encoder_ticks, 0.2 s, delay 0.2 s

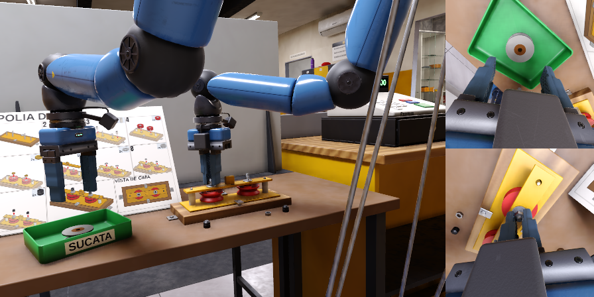R joints -17 13 87 0 -101 -89, 493 -88 80, -1 0 -100, 96 28 -1, 12. L joints -1 24 76 0 -100 23, 578 205 104, 0 0 -100, 37 -93 0, 70. Torso joints 764. Base. Camera -65 460 245, 68 -72 -12, -73 -68 -5
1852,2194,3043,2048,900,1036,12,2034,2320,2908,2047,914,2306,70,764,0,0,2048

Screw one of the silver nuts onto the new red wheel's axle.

1850,2197,3037,2050,912,1647,0,2035,2324,2898,2048,918,2305,70,764,0,0,2048
